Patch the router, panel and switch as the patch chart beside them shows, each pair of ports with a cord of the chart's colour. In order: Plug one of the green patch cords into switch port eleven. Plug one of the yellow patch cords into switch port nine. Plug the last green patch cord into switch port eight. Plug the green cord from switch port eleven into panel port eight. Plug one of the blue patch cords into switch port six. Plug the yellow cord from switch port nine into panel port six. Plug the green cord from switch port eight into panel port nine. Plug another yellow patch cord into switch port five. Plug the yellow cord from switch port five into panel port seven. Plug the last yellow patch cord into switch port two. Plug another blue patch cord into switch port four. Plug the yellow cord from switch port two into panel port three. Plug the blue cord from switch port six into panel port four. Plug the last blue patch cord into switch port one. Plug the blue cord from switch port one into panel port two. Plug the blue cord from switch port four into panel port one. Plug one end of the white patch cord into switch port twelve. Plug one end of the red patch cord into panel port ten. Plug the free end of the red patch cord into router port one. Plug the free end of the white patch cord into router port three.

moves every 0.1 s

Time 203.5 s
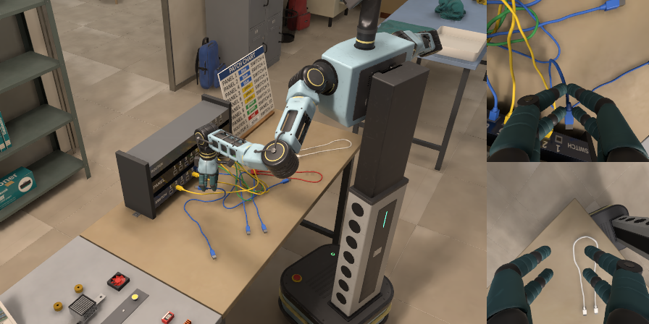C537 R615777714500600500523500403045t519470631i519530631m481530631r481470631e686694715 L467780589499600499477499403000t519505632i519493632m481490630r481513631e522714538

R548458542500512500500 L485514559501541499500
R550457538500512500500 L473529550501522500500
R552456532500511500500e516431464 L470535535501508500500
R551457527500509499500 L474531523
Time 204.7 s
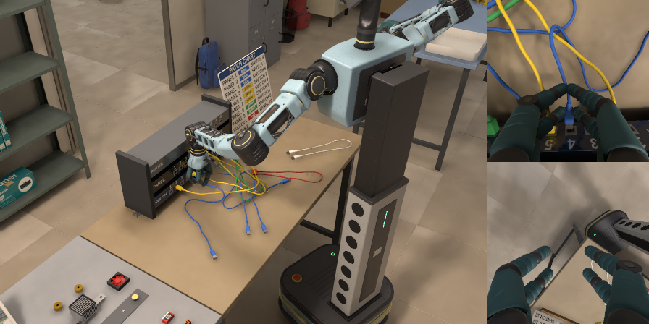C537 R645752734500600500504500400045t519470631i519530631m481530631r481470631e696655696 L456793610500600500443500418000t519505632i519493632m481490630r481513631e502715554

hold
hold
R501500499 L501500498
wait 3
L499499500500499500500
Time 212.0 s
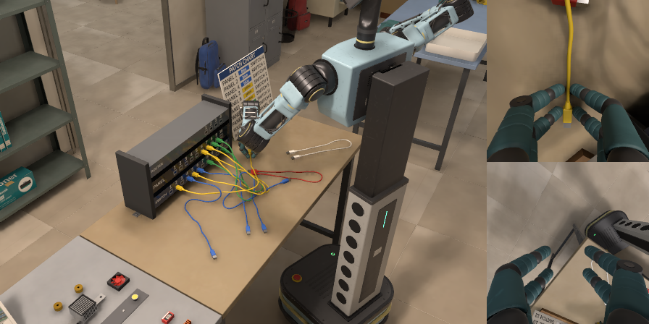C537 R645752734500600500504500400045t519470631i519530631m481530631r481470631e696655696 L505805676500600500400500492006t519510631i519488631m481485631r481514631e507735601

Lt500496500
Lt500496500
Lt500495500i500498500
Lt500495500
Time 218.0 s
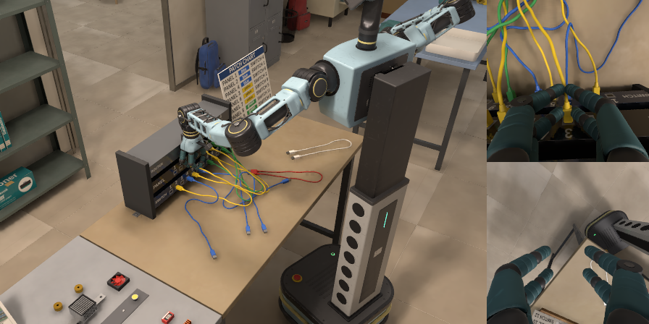C537 R646752734499600500504500400045t519470631i519530631m481530631r481470631e696655696 L450775612501600499440500420000t519503631i519488631m481488630r481511630e496706555

L498500501
hold
L499499501
hold
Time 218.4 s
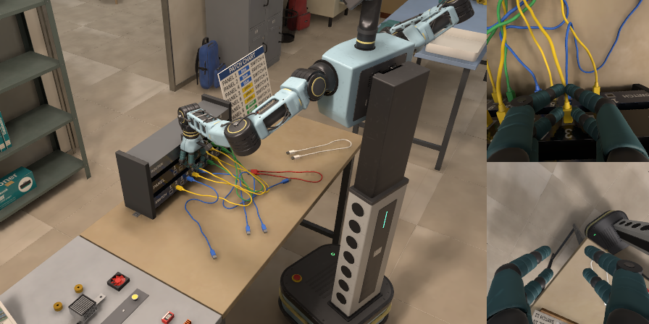C537 R645752734500600500504500400045t519470631i519530631m481530631r481470631e696655696 L451775612500600500440500420000t519503631i519488631m481488630r481511630e496705554

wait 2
L500499501t500475481i500540470m500538472r500463472
L502498500t500493493i500521488m500520489r500481489
L508488501t500515500i500495499m500495500r500506500
L517478502t500523501i500484501m500485501r500516501
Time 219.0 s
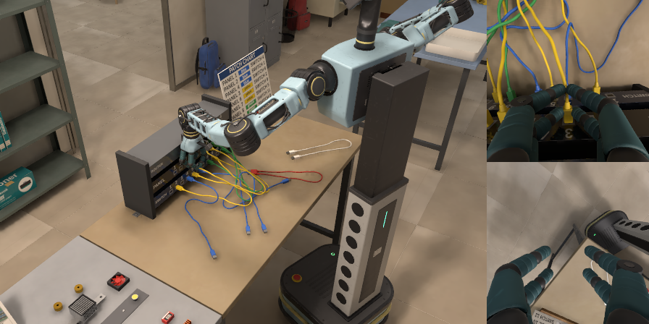C537 R645752734500600500504500400045t519470631i519530631m481530631r481470631e696655696 L451775612500600500440500420000t519505630i519489630m481488630r481512630e497704553

L538476504t500525502i500480502m500482501r500516501
L557483504500501500500t500515501i500485502m500486501
L569500505500505500500t500504500m500494500r500505500
L572513506500511499500i500499500m500499500r500501500
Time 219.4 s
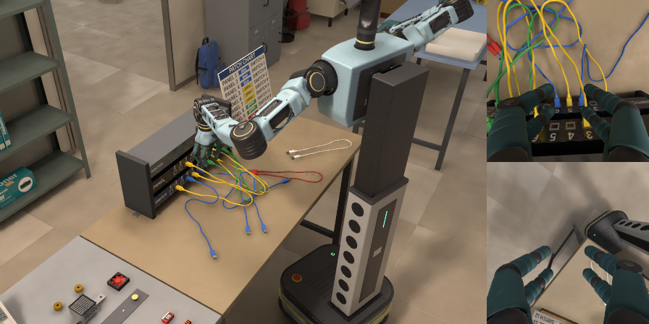C537 R645752734500600500504500400045t519470631i519530631m481530631r481470631e696655695 L467769614499600500439500421040t519529631i519473631m481472631r481528631e502705547

L569522508500528499500
L565524509500544499500
L562524510500557499500
L560523510500562499500
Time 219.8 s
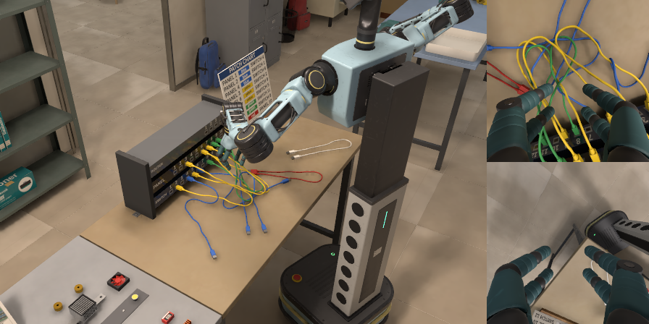C537 R645752734500600500504500400045t519470631i519530631m481530631r481470631e696655696 L490776618499600500411499454038t519527631i519473631m481473631r481528631e504704545

L559522509500564499500
L559522508500564499500e492509514
L559523509500564499500e505529512
L559524510500563499500e514541512
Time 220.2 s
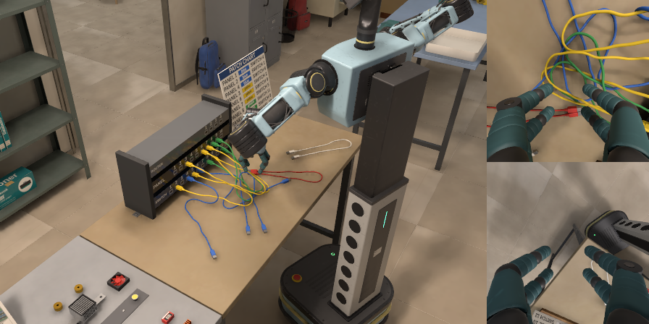C537 R645752734500600500504500400045t519470631i519530631m481530631r481470631e696655696 L510784621499600500404499528038t519527631i519473631m481473631r481527631e501706549

L558527511500560499500e517544514
L556528510500554499500e519543515
L547527509500537499500e520537513
L535523506501520499500
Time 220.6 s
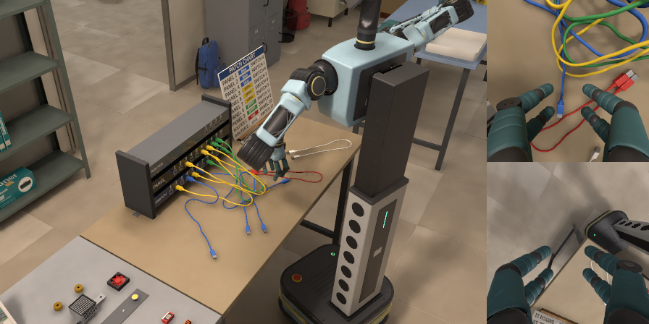C537 R645752734500600500504500400045t519470631i519530631m481530631r481470631e696655696 L529794625499600500441500581038t519527631i519473631m481473631r481527631e507721554

L520515503
L509508501
L502502499500500500500
hold
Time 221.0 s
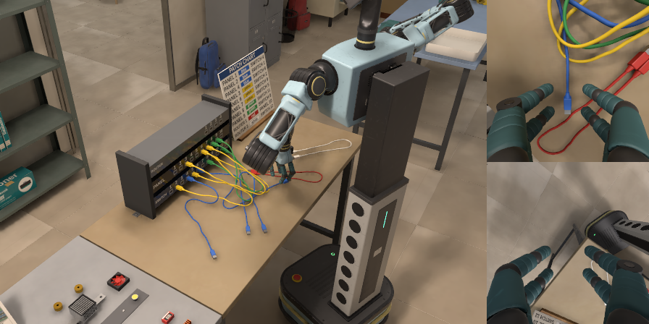C537 R645752734500600500504500400045t519470631i519530631m481530631r481470631e696655696 L534798626500600500446500584038t519527631i519473631m481473631r481527631e510725556

L500500499
L500501499t500495500i500506500m500504500r500495500
L500508499
L500515499500499500500t500495500m500504500r500495500
L500519499t500495500i500506500m500504500r500495500
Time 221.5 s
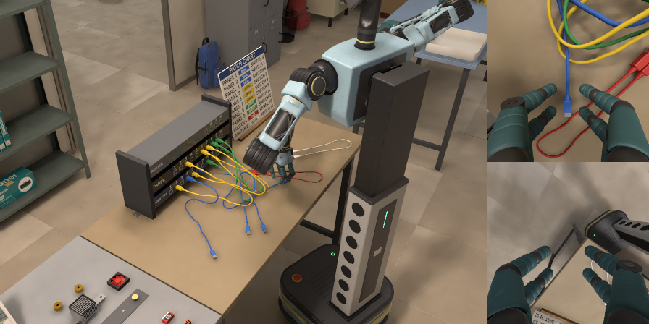C537 R645752734500600500504500400045t519470631i519530631m481530631r481470631e696655696 L534800626500600500446500584029t519523631i519478631m481476631r481523631e511726556

L500518499t500495500i500506500m500504500r500495500
L500513500t500495500m500504500r500495500
L500507500t500495500i500506500m500504500r500495500
Lt500495500i500506500m500504500r500495500
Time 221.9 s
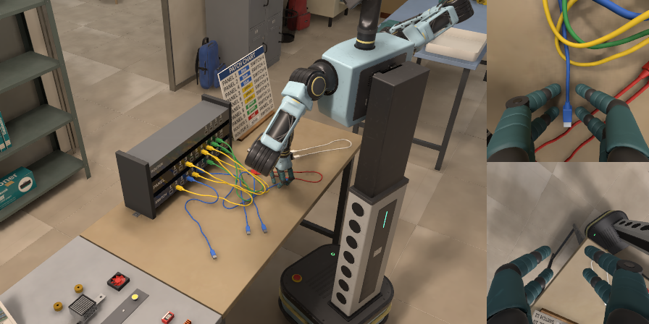C537 R645752734500600500504500400045t519470631i519530631m481530631r481470631e696655696 L534805626500600500445500584017t519517631i519484631m481480631r481518631e512727557

Lt500495500i500506500m500504500r500495500
Lt500495500i500506500m500504500r500495500
Lt500495500i500506500m500504500r500495500
Lt500495500i500506500m500504500r500495500
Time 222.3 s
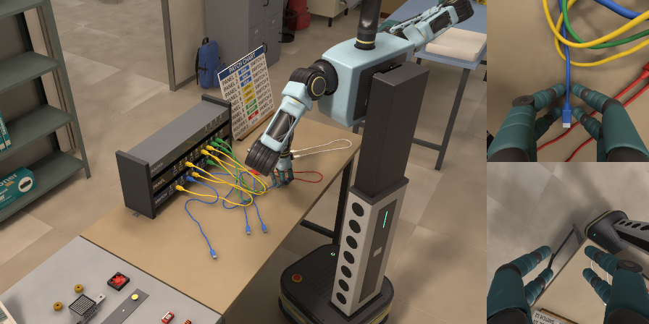C537 R645752734500600500504500400045t519470631i519530631m481530631r481470631e696655696 L534805626500600500445500584005t519511631i519490631m481484631r481513631e512727557

Lt500495500i500506500m500499500r500499500
Lt500494500i500506500m500499500r500500499
Lt500493499i500507499r500500499
Lt500491496i500513494m500512496r500488495
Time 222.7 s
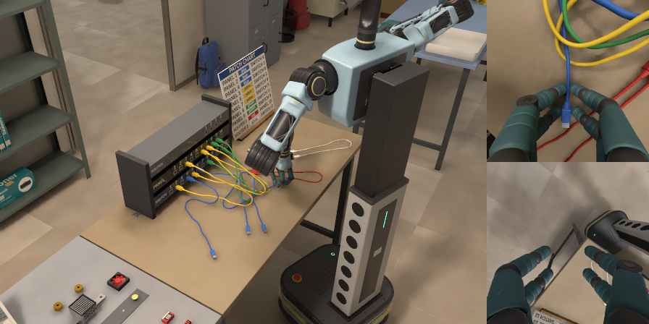C537 R645752734500600500504500400045t519470631i519530631m481530631r481470631e696655696 L534805626500600500445500584002t519509633i519491633m481483631r481513631e512727557

Lt500479488i500531480m500530485r500470484
Lt500469478i500544463m500542470r500458469
Lt500467476i500546459m500544466r500457465
hold
hold
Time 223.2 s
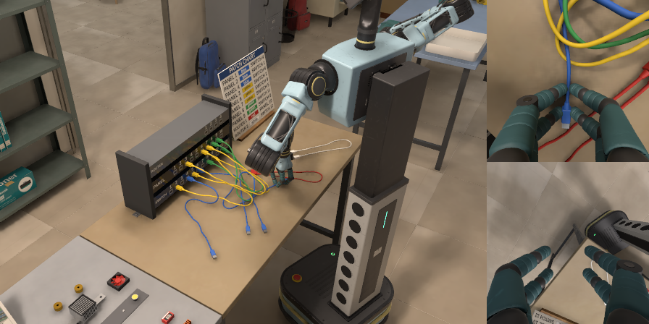C537 R645752734500600500504500400045t519470631i519530631m481530631r481470631e696655696 L534805626500600500445500584001t519509632i519492632m481487631r481510630e512727557

hold
L501500501
L508493506
L517486513500499500500
L527485522500494500500
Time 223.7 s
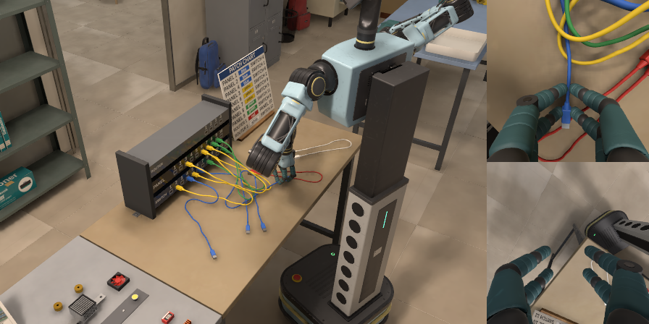C537 R645752734500600500504500400045t519470631i519530631m481530631r481470631e696655696 L537803629500600500445500583001t519509632i519492632m481487631r481510630e513729558

L532488528500488500500
L534492533501485500500e533532527
L532494536501485500500e534530530
L528496534501490499500e530525532
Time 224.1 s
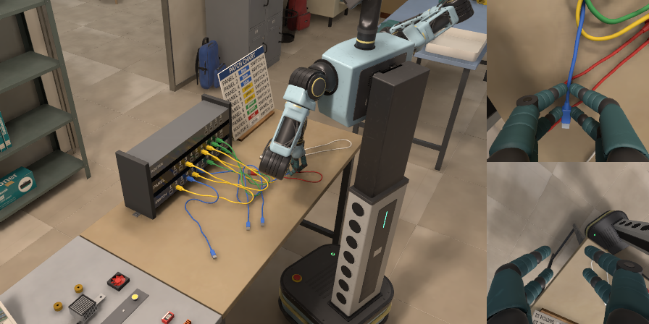C537 R645752734500600500504500400045t519470631i519530631m481530631r481470631e696655696 L549800641500600500432500573001t519509632i519492632m481487631r481510630e523739567

L523496530
L514497520500498500500
hold
hold
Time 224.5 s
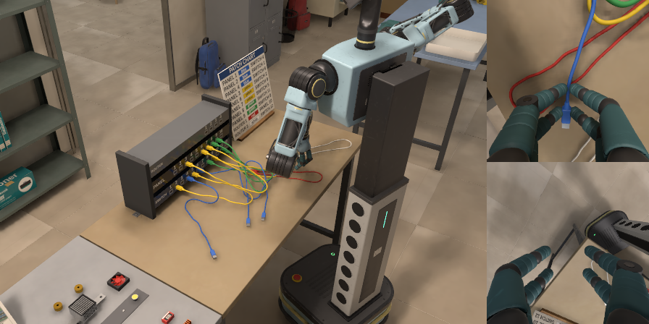C537 R645752734500600500504500400045t519470631i519530631m481530631r481470631e696655696 L554799648500600500429500571001t519509632i519492632m481487631r481510630e529745575

L500500499
hold
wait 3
L499500498
hold
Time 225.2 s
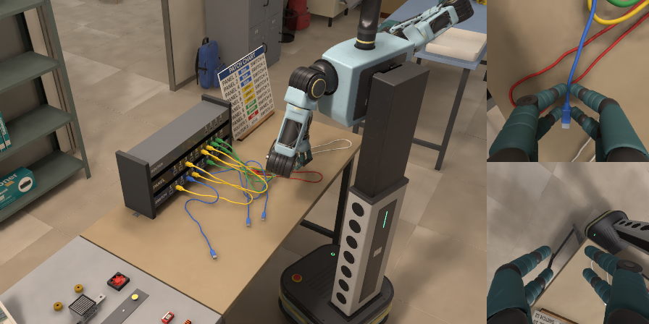C537 R645752734500600500504500400045t519470631i519530631m481530631r481470631e696655696 L554799647500600500429500571001t519509632i519492632m481487631r481510630e529745575

hold
hold
hold
L492489501
L484477504500499500500
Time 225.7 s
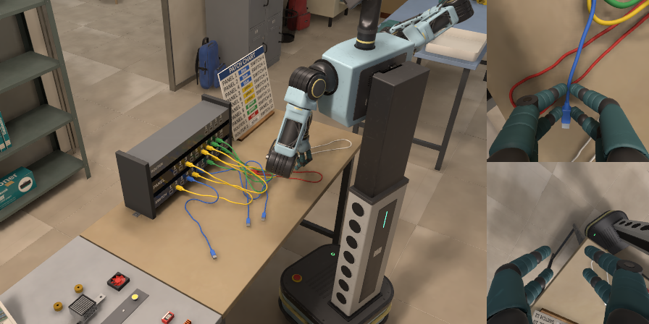C537 R645752734500600500504500400045t519470631i519530631m481530631r481470631e696655696 L553798647500600500429500571001t519509632i519492632m481487631r481510630e529744575

L470466503500491500500
L460463500500480500500
L452465494500467500500e497496489
L447469489500457500500e503497486
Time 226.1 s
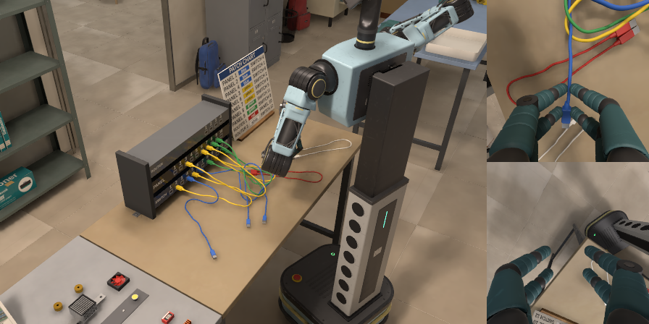C537 R645752734500600500504500400045t519470631i519530631m481530631r481470631e696655696 L543788648500600500420500560001t519509632i519492632m481487631r481510630e525743574

L445473484500451500500e508497484
L444476480500449501500e510498485
L444480476499448501500
L445484472499448501500e501493483
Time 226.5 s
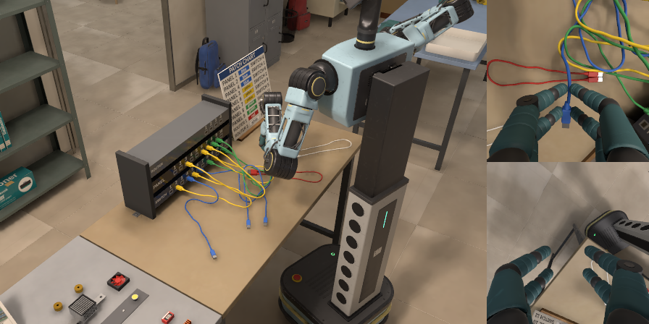C537 R645752734500600500504500400045t519470631i519530631m481530631r481470631e696655696 L522777642501600501400501500001t519509632i519492632m481487631r481510630e528742568

L446488468499448501500e487484476
L447490465499449501500e477475469
L448492463500449501500e474469466
L448493462500451500500e476465466
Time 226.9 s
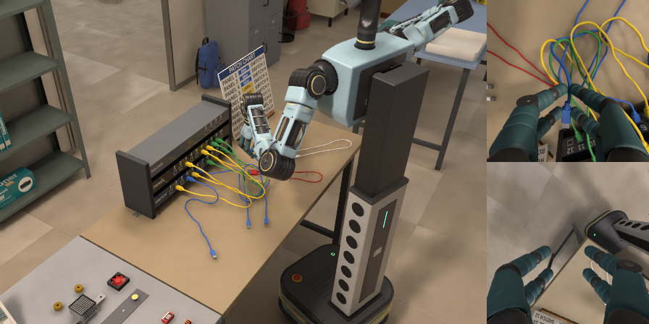C537 R645752734500600500504500400045t519470631i519530631m481530631r481470631e696655696 L506774632501600500414501448001t519509632i519492632m481487631r481510630e523735559

L449494462500458500500e479464468
L451493463500469500500e488472475
L457494468499482501500
L466495475
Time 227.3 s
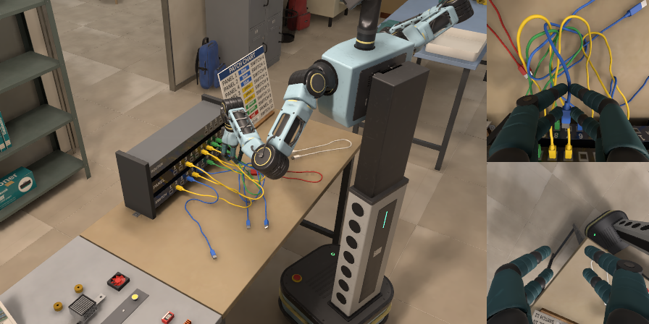C537 R645752734500600500504500400045t519470631i519530631m481530631r481470631e696655696 L486772618501600501449501414001t519509632i519492632m481487631r481510630e518725549

L480497484499498501500
L491499492
hold
hold
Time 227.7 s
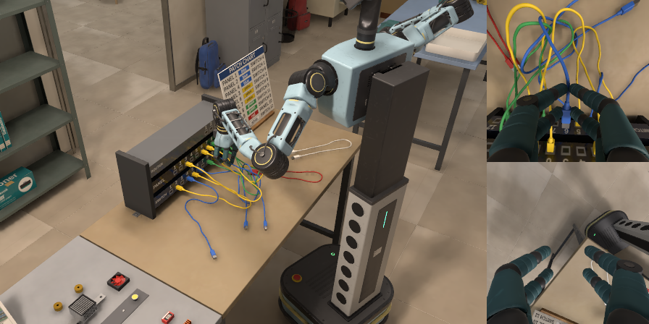C537 R645752734500600500504500400045t519470631i519530631m481530631r481470631e696655696 L481771614500600500451500413001t519509632i519492632m481487631r481510630e518724548

hold
hold
hold
L489501501
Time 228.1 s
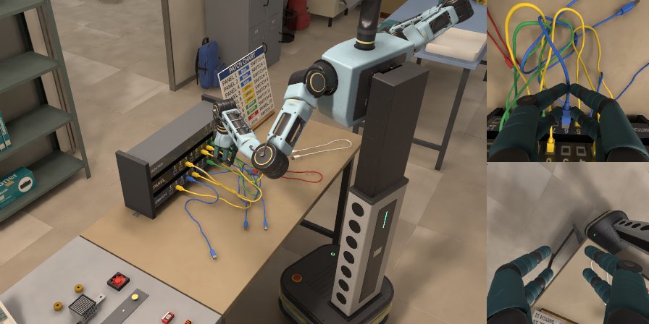C537 R645752734500600500504500400045t519470631i519530631m481530631r481470631e696655696 L481771614500600500451500413001t519509632i519492632m481487631r481510630e518724548

L476504502
L460507504
L452509504500501500500
L454508504
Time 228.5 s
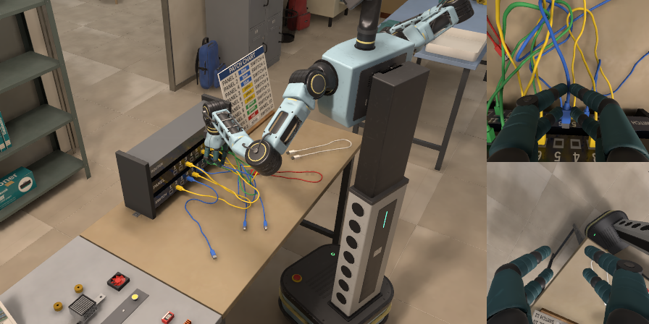C537 R645752734500600500504500400045t519470631i519530631m481530631r481470631e696655696 L472773615501600500451500413001t519509632i519492632m481487631r481510630e511723552

L463505503
L478503501
hold
hold
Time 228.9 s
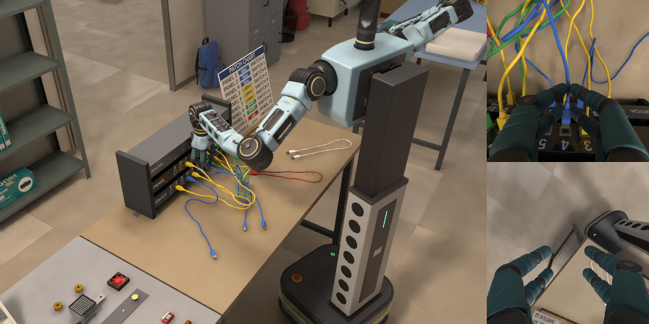C537 R645752734500600500504500400045t519470631i519530631m481530631r481470631e696655696 L460775616501600500450500413001t519509632i519492632m481487631r481510630e506722556

hold
hold
hold
hold
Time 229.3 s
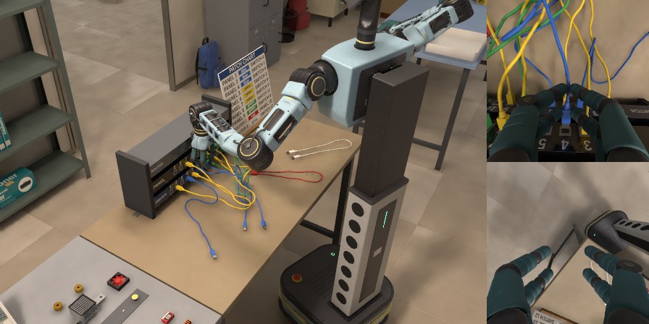C537 R645752734500600500504500400045t519470631i519530631m481530631r481470631e696655696 L460775616500600500450500413001t519509632i519492632m481487631r481510630e506722556

L499499501
L498499501
L495499503
L493499504
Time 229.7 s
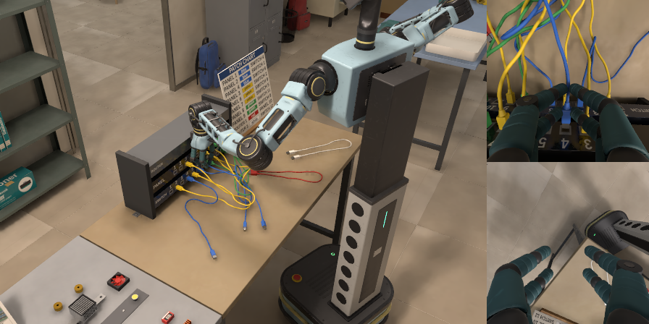C537 R645752734500600500504500400045t519470631i519530631m481530631r481470631e696655696 L459775617500600500450500413001t519509632i519492632m481487631r481510630e506722557

L491499505
L490499505
L490498506501500501500
L489498507
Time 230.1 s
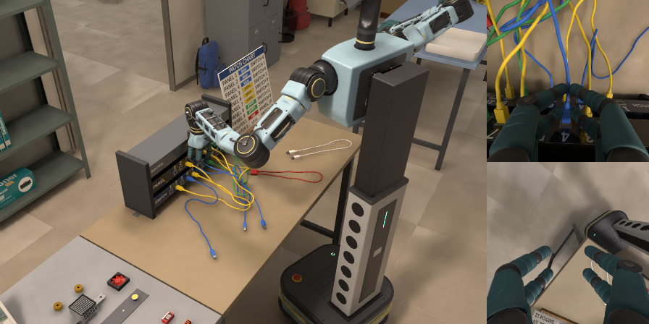C537 R645752734500600500504500400045t519470631i519530631m481530631r481470631e696655696 L457775619501600500450500413001t519509632i519492632m481487631r481510630e504722559

hold
L492499504
L495499502
L497499501
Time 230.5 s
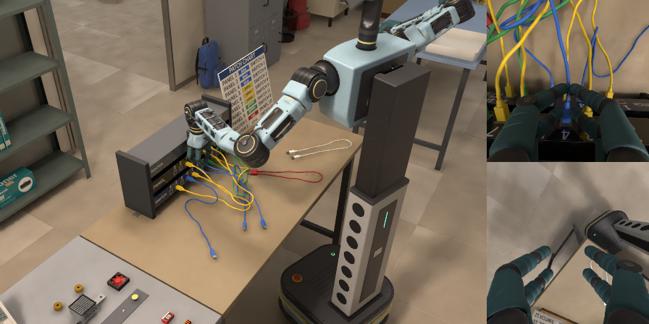C537 R646752734499600500504500400045t519470631i519530631m481530631r481470631e696655696 L456775619501600500450500413001t519509632i519492632m481487631r481510630e503722560

hold
hold
hold
L498499501
L498499502
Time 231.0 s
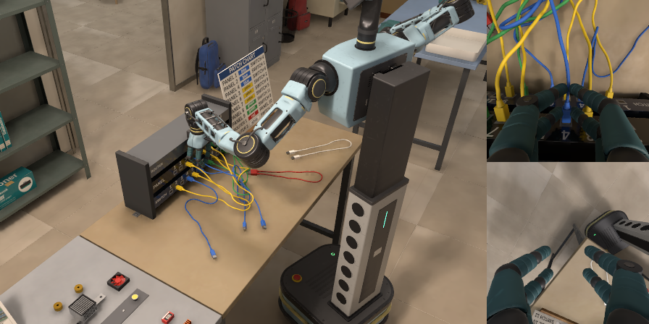C537 R645752734500600500504500400045t519470631i519530631m481530631r481470631e696655696 L456775619500600500450500413001t519509632i519492632m481487630r481510630e503722560

L495499504
L491499506
L490499506
L492500504
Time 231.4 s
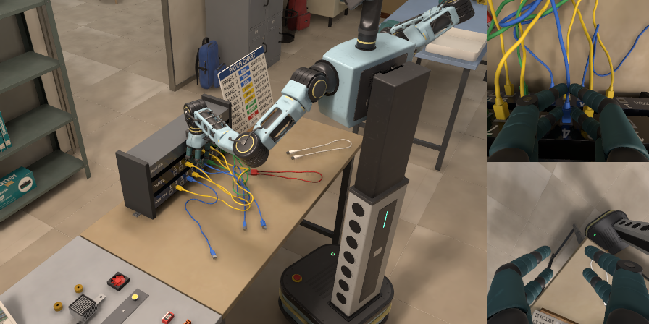C537 R646752734499600500504500400045t519470631i519530631m481530631r481470631e696655696 L455775620501600500450500413001t519509632i519492632m481487630r481510631e502722561

L496499502
L498499501
L498499501
hold
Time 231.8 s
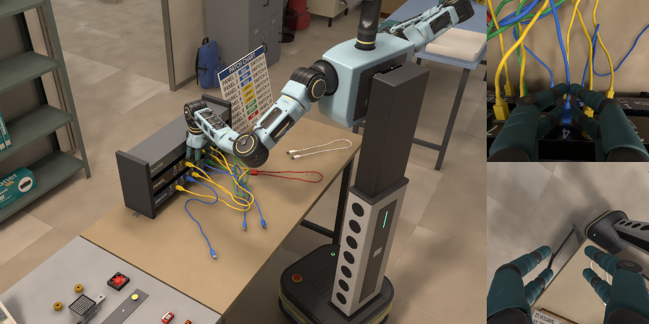C537 R645752734500600500504500400045t519470631i519530631m481530631r481470631e696655696 L455775620500600500450500413001t519509632i519492632m481487630r481510631e503722561

hold
hold
L499499500t500471480i500541465m500539471r500461470
L500498499t500488491i500521485m500521488r500479487
L504488494t500510498i500492497m500496499r500506499
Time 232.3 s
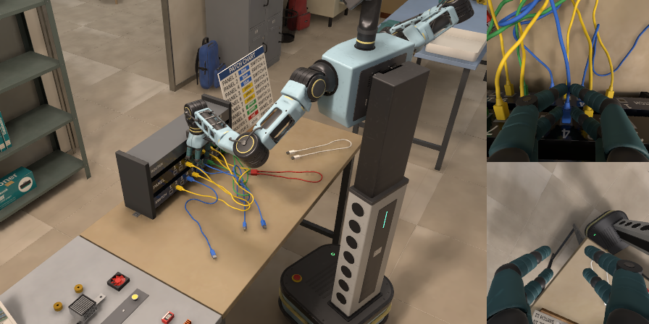C537 R645752734500600500504500400045t519470631i519530631m481530631r481470631e696655696 L455775620500600501450500413002t519510631i519492631m481486630r481511631e503722560

L511479488t500517500i500481500m500486501r500517501
L524476473500500500500t500519501i500477500m500485500r500519500e520495473
L538484460500498500500t500513501i500483501r500516501e536501465
L543501453500489499500t500504500i500493500m500495500r500507500
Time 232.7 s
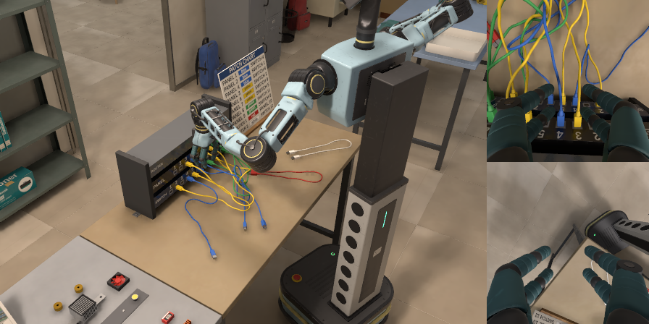C537 R645752734500600500504500400045t519470631i519530631m481530631r481470631e696655696 L464769611500600501451501413039t519528631i519473631m481473631r481528631e509721552

L542515453499476499500r500501500
L536523459499460499500
L531524464499447499500
L528522468499440499500
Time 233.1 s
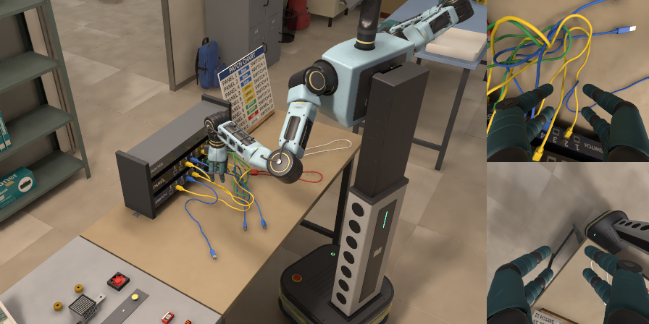C537 R645752734500600500504500400045t519470631i519530631m481530631r481470631e696655696 L476776597500600501498501400039t519528631i519473631m481473631r481528631e529726545

L527521469499437499500
L527521470499437500500
L527522470499437500500
L526523471500437500500e556516523
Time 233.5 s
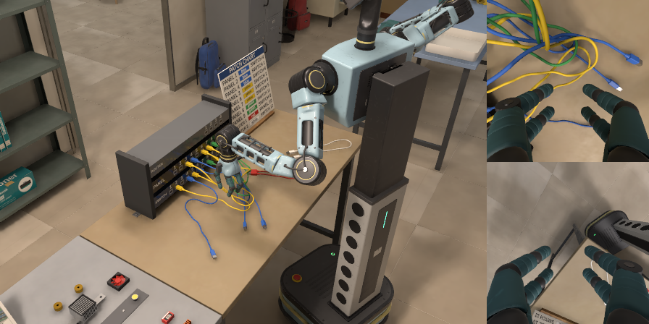C537 R645752734500600500504500400045t519470631i519530631m481530631r481470631e696655696 L485783586500600501567501426039t519527631i519473631m481473631r481528631e549732547

L525524471500438500500
L525527472500439499500
L525529472499443499500
L523528475499459499500
